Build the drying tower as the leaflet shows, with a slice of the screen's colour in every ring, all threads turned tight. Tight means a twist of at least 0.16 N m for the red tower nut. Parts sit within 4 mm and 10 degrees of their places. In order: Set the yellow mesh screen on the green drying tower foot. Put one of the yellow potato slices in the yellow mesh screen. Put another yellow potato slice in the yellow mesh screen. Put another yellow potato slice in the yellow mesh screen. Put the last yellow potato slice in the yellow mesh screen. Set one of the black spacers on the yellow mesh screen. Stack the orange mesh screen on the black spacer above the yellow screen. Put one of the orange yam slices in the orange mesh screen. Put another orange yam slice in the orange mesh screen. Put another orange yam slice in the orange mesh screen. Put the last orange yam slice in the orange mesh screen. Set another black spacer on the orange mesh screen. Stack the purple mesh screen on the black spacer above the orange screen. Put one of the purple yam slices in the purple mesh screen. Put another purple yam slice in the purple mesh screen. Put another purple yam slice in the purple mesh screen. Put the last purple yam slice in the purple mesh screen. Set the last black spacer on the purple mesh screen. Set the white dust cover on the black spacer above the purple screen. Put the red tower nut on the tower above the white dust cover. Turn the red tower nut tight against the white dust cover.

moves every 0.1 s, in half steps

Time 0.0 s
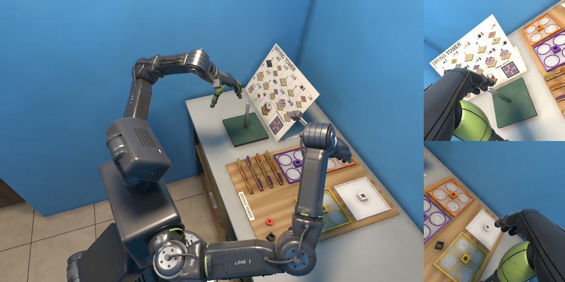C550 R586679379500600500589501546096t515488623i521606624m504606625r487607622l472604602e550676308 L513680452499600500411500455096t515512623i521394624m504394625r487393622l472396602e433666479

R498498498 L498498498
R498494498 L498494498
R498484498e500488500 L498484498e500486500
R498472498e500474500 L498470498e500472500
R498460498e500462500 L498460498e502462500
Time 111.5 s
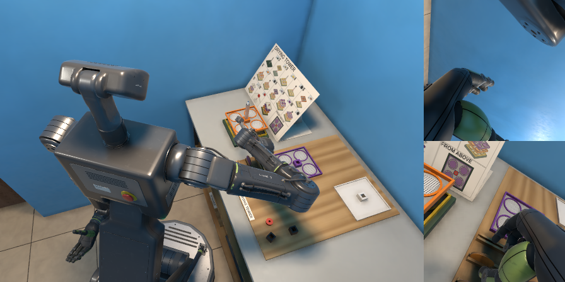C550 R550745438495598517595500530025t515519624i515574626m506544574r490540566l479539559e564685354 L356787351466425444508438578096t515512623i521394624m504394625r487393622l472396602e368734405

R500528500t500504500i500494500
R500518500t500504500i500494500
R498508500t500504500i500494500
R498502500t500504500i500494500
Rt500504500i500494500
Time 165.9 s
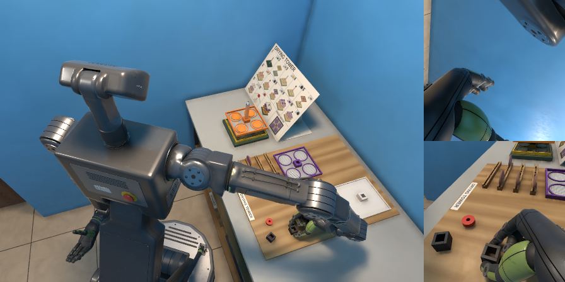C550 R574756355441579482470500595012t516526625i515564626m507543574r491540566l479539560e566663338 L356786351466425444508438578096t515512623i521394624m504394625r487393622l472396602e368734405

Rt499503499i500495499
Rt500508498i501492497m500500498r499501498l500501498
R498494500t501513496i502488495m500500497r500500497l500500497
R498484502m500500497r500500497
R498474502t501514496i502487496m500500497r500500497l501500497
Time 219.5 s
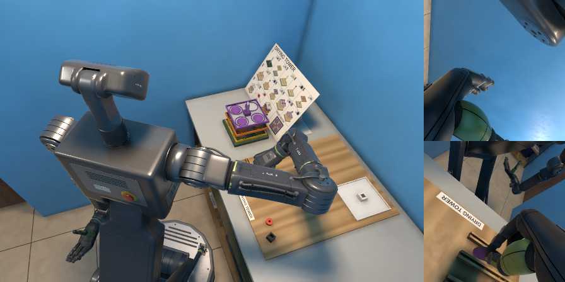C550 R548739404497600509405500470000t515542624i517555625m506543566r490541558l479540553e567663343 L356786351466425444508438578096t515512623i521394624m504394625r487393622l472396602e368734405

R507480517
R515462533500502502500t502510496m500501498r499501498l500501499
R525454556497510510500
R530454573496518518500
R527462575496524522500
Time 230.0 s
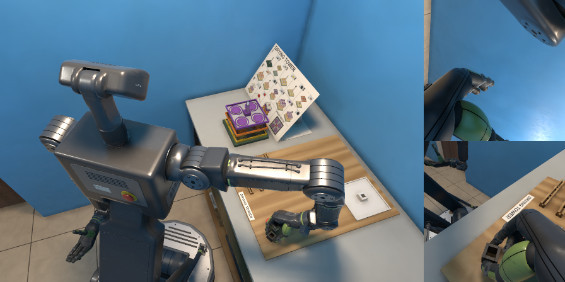C550 R552753349463587467434500575011t515528624i515563625m507543573r490540565l479539558e565643341 L356786351466425444508438578096t515512623i521394624m504394625r487393622l472396602e369734405

R498472502t501513497m500500497r500500497l501500497
R498480502498500500500i502488497m500500497r500500497l501501497
Ri502488496m500500497
Rm500500497r500500497l500500498
Rm500500497l500500498
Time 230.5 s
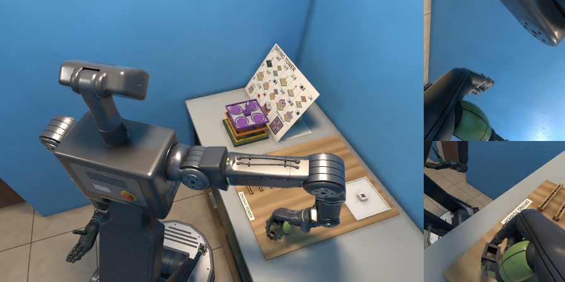C550 R552749349463587467434500575010t515528624i516563625m507543568r490540560l479540554e565639341 L356787351466425444508438578096t515512623i521394624m504394625r487393622l472396602e369734405

R500498504m500500497r500501497l500500498
R508488523
R516478544500502500500m500501498l500501499
R524474568500512500500
R527476583500524500500t502513497m500501498r500501499l500501499
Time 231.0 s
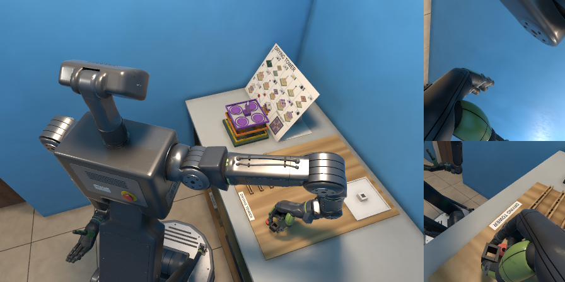C550 R556746357461586468436500577011t515528624i516563625m507544564r490541557l479540552e565638342 L356786351466425444508438578096t515512623i521394624m504394625r487393622l472396602e369734405

R523480580502534500500
R516484570502538500500
R513484561502538500500r499501499l500501500
R511482559500538500500
R509482559500538500500
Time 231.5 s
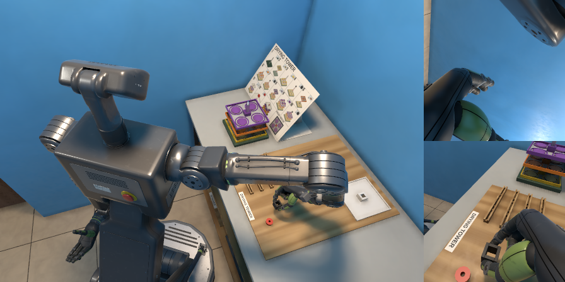C550 R560741376453586483465499594011t516528624i516563625m507545563r490542556l478542551e564637341 L356786351466425444508438578096t515512623i521394624m504394625r487393622l472396602e369734405

R509482559502538500500
R507482561502540500500
R507482559500540500500
R503482558500538500500
R501482560502538500500
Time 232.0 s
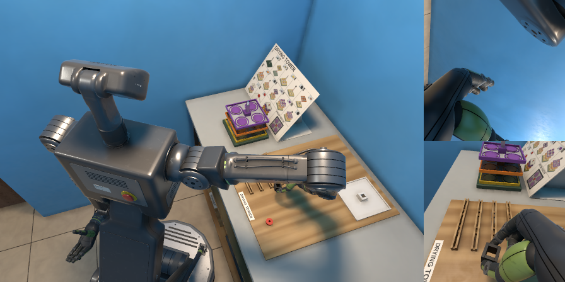C550 R563737393449586501501499600011t516528624i516563625m507545563r490542556l478542551e563633340 L356786351466425444508438578096t515512623i521394624m504394625r487393622l472396602e369734405

R501480560502538500500
R499480560500538500500
R497480560500538500500
R496480562502538500500
R494478562502538500500
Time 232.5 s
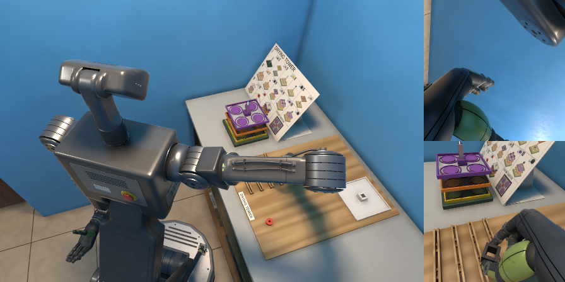C550 R563732410452586520536499593011t516528624i516563625m507545563r490542556l478542551e561631338 L356786351466425444508438578096t515512623i521394624m504394625r487393622l472396602e369734405

R493478562500538500500
R493480558500536500500
R491482553500534500500
R489482553498534500500e503566464
R487480559498536500500e509566487
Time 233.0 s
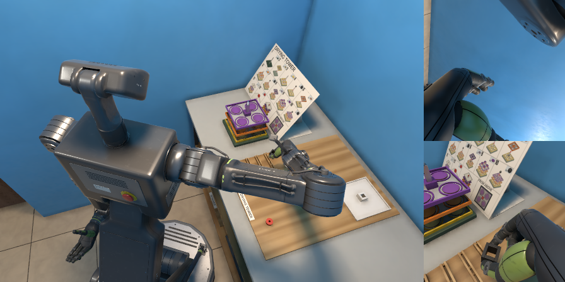C550 R561727426460585534564500577011t516528624i516563625m507545563r490542556l478542551e561642329 L356786351466425444508438578096t515512623i521394624m504394625r487393622l472396602e368734405

R486476565500538498500
R486474567500538498500
R484476567498538498500
R482474567498540498500
R480472568500540498500
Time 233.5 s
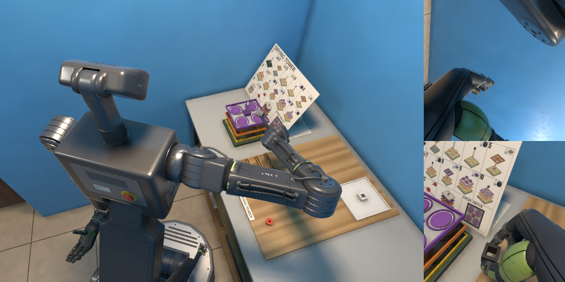C550 R557721444475586545587500549011t516528624i516563625m507545563r490542556l478542551e566658339 L356786351466425444508438578096t515512623i521394624m504394625r487393622l472396602e369734405

R478472570500538498500
R471470578498532498500
R466464589498522498500
R461462595498512498500
R455462596e479528619
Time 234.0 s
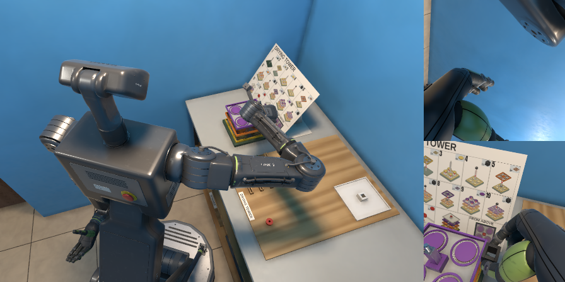C550 R550712466487586549596499526011t516528624i516563625m507545563r490542556l478542551e567674368 L356786351466425444508438578096t515512623i521394624m504394625r487393622l472396602e369734405

R454466590498500498500
R455470580
R462480561
R472490540
R484498521
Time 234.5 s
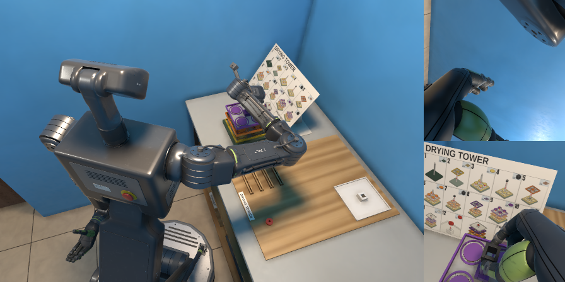C550 R540706486488587548597499526011t516528624i516563625m507545563r490542556l478542551e560677391 L356787351466425444508438578096t515512623i521394624m504394625r487393622l472396602e369734405

hold
hold
hold
R498498498500498500500
R498500500
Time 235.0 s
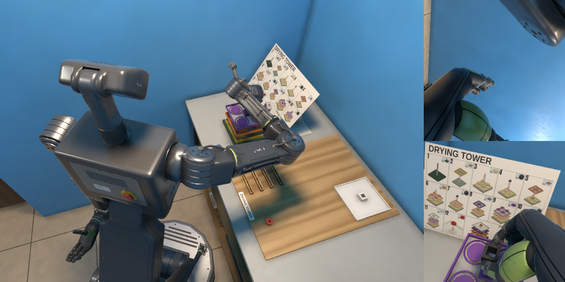C550 R539706487488587548596499527011t516528624i516563625m507545563r490542556l478542551e560677392 L356786351466425444508438578096t515512623i521394624m504394625r487393622l472396602e369734405

R500512500500496502500
R502522500500492502500
R502524498
R500520498
R498510498
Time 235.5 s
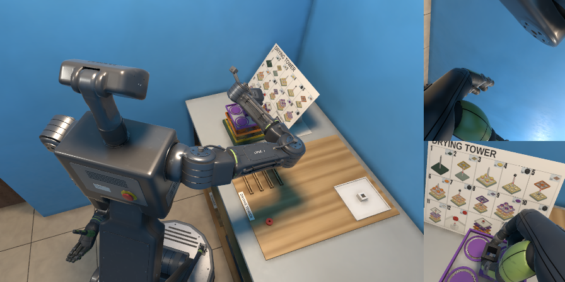C550 R539712487485587547595500530011t516528624i516563625m507545563r490542556l478542551e560679390 L356786351466425444508438578096t515512623i521394624m504394625r487393622l472396602e369734405

hold
hold
R498498498
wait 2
R498498496
hold
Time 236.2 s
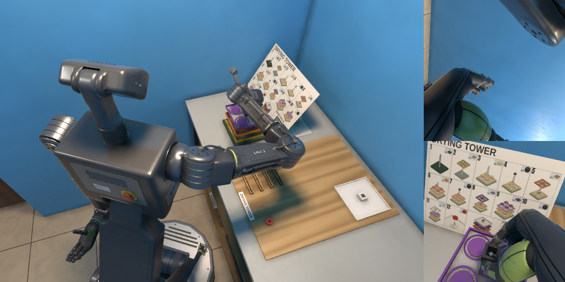C550 R539712487485587547595500530011t516528624i516563625m507545563r490542556l478542551e560680389 L356786351466425444508438578096t515512623i521394624m504394625r487393622l472396602e369734405

hold
hold
R498504498
R498514496
R498540496e501510492
R500562498e497518494
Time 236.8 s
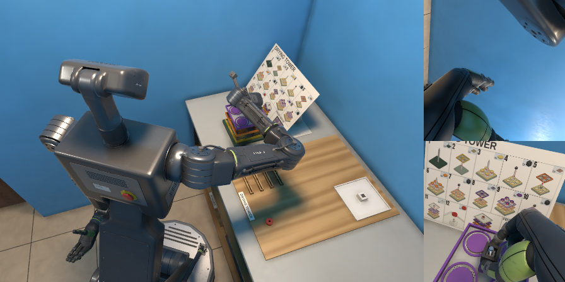C550 R539718486485587547595500530011t517528625i516563625m507545563r490542556l478542551e560681389 L356787351466425444508438578096t515512623i521394624m504394625r487393622l472396602e369734405

R500552498
R500528498
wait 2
Rt501509498i501491498r500501500
R498498498t500503499i500497499r500501500
Rt500499500i500501500r500499500
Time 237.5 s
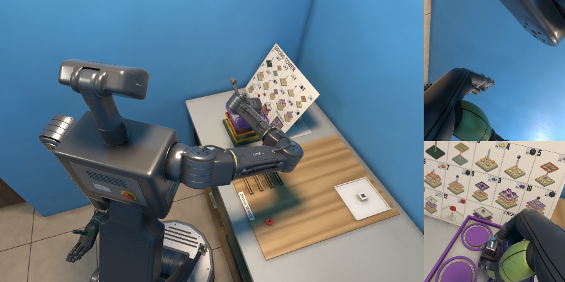C550 R539724486485587547595500530011t517528625i516564626m507545563r490543556l478542551e559683388 L356787351466425444508438578096t515512623i521394624m504394625r487393622l472396602e369734405

R498496496t500497500i500503500r500499500
R501488492t500495500i500504500
R503478486t499486500i500515500m500499505r500499502l501498502
R512464477t499489500i500512500m500498507r500499506l500499502
R525460464t499493500m500498507l500498505
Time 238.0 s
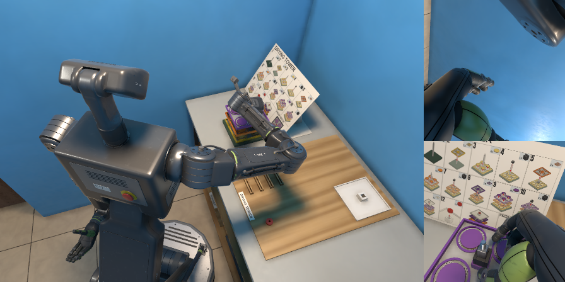C550 R541719483485587547595500530030t516515625i516578626m507543568r490541560l478540553e561682386 L356787351466425444508438578096t515512623i521394624m504394625r487393622l472396602e369734405

R552478452500502500500i499502500m499500506l500500504
R577502445500504500500m499501504r500500502l500500502
R588516442500514500500m500501503r500500502l501500502e523474428
R588518440500524500500r500500502
R577516445498532498500r500500502
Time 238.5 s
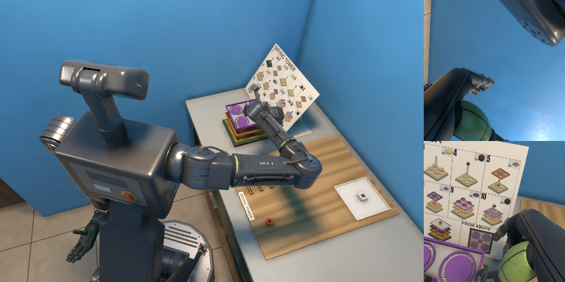C550 R563721468492587549598500518032t515514625i515579626m506543574r490541564l479540558e567675368 L356786351466425444508438578096t515512623i521394624m504394625r487393622l472396602e368734405

R569516448498536496500r500500502l500500502
R565516450498538496500
R567516450500538496500
R565516450500538498500l500499501
R565516448500538498500
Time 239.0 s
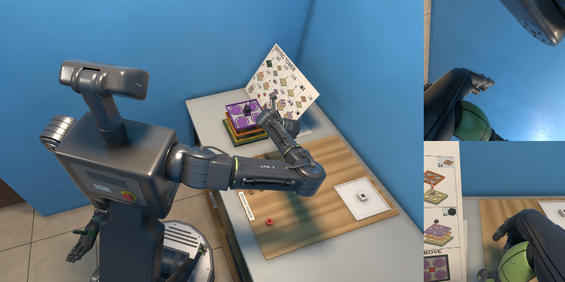C550 R582726454511587548598497482032t515514625i515579626m506544574r490541566l478539560e567674361 L356786351466425444508438578096t515512623i521394624m504394625r487393622l472396602e368734405

R565516446498538498500
R567516446500540496500l501500500
R567516444500540496500
R567516442500538498500e501492486
R568518438502538500500e501490486
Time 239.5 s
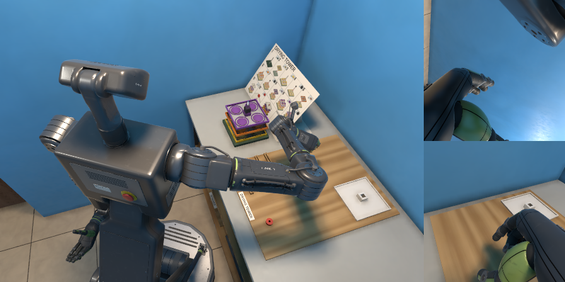C550 R601731438528587541586496449032t515514625i515579626m506544574r490541566l479539560e568673358 L356786351466425444508438578096t515512623i521394624m504394625r487393622l472396602e369734405

R570516436502538498500e501492488
R572518434500538498500
R572518432502538500500
R572518430502538502500
R575516428502538502500
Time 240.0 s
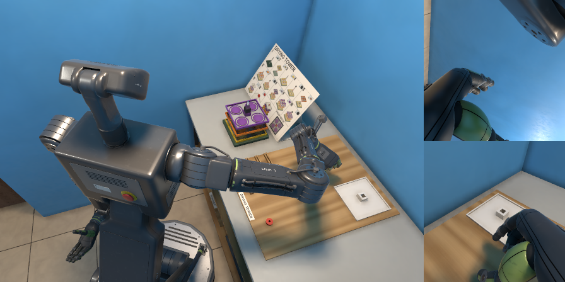C550 R622737419541586530562498422032t515514625i515579626m506544574r490541566l479539560e568672355 L356786351466425444508438578096t515512623i521394624m504394625r487393622l472396602e369734405

R573516426502538500500
R573518424502538500500
R571518426502536500500
R569518426502532502500
R563516429502524500500
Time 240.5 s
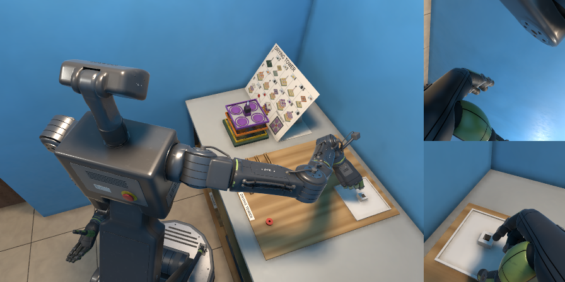C550 R642743398547587517534500406032t515514625i515579626m506544574r490541566l479539560e567675357 L356786351466425444508438578096t515512623i521394624m504394625r487393622l472396602e369734405

R554514435500514500500
R538512451
R523508468
R509502485
hold
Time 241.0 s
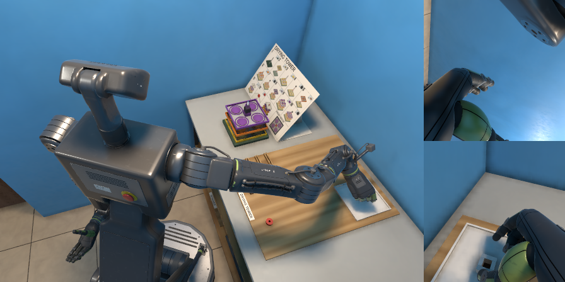C550 R650746388547587515530500405032t515514625i515579626m506544574r490541566l479539560e567677357 L356786351466425444508438578096t515512623i521394624m504394625r487393622l472396602e369734405

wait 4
R498496502
hold
hold
R498498502
hold
R498500502t499505500i500494500
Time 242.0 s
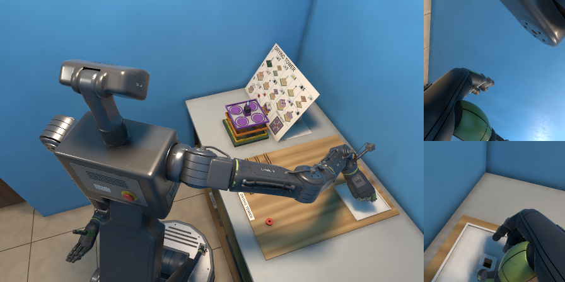C550 R650746389548587515530500405032t515514625i515579626m506544574r490541566l479539560e567677358 L356786351466425444508438578096t515512623i521394624m504394625r487393622l472396602e369734405

R500518504
R501536508t500505500i501494500
R499542508t500505500i500493500e493524532
R500536502t500505500i500493500
R500522500t500505500i500493500
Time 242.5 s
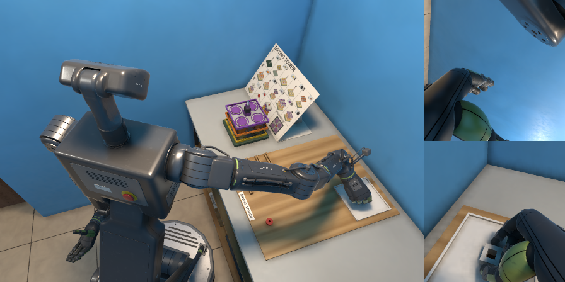C550 R651755390547587515530500405018t515523625i515568626m507544574r490541566l479539560e565682363 L356786351466425444508438578096t515512623i521394624m504394625r487393622l472396602e369734405

R498512500t500505500i500493500
Rt500505500
Rt500504499i500494498
Rt500508498i501490497m500500498r500500498l500500498
Rt501513496i503486495m500500497r500500497
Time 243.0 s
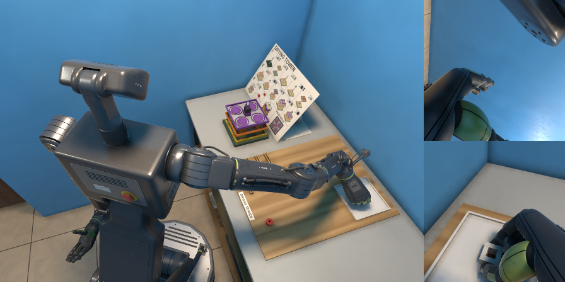C550 R651756390548587515530500405015t515524625i515565626m507544573r490541565l479539559e565683365 L356786351466425444508438578096t515512623i521394624m504394625r487393622l472396602e369734405

R498496500t501514496i502487496m500500497r500500497l501500497
R498490500t501515496i502486496m500500497r500500497
R498480498m500500497r500500497l501501497
R498472500t501514497m500500497r500500497
R496470500
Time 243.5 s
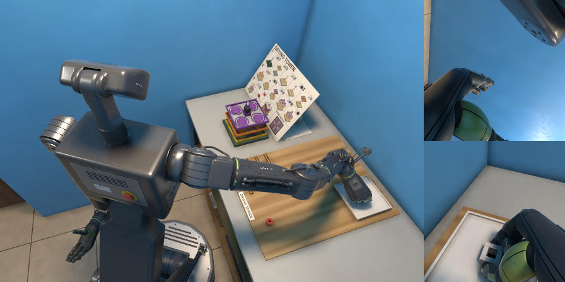C550 R651753390548587515530500405014t515525624i515565626m507544568r490541561l479540555e566681363 L356786351466425444508438578096t515512623i521394624m504394625r487393622l472396602e369734405

R498470500m500500497r500501497l500500498
R498480500
Rm500500497r500501497l500500498
hold
Rm500501498r500501498l500501499
R494494501
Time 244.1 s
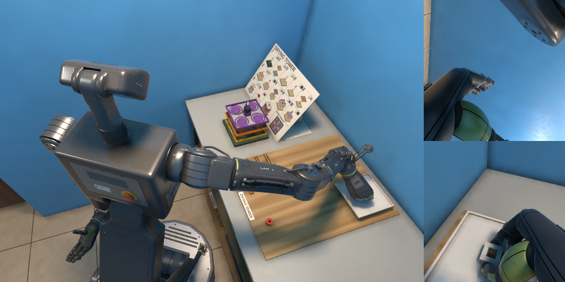C550 R651750390548587515530500405015t515525624i515565626m507544564r490542557l479540552e566679361 L356786351466425444508438578096t515512623i521394624m504394625r487393622l472396602e369734405

R483482513500498500500
R465468527500496500500m500500499r499501499l500501499
R444460545498488498500
R427458558496480498500
R416458563494472497500
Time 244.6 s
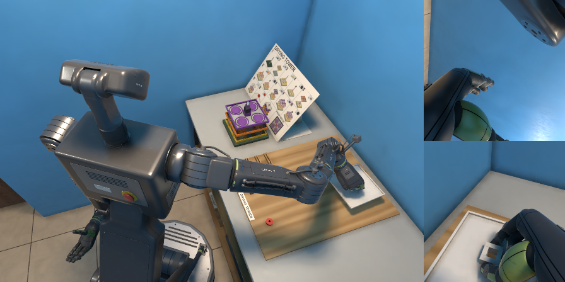C550 R640742399547586518539498408015t515525624i515565626m507545563r490543556l478542551e567674355 L356786351466425444508438578096t515512623i521394624m504394625r487393622l472396602e369734405

R414458563492470497500
R414462563490470497500
R414462565490470497500
R412462562492468499500
R412462560492466501500
